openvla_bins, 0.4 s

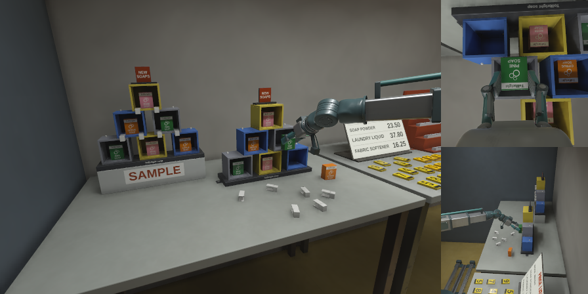R 296 -30 881, -22 35 91, -95 12 -27, 50. Base. Camera 400, -4 -96 -27

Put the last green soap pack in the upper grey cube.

117 119 162 129 126 130 123 128 128 128
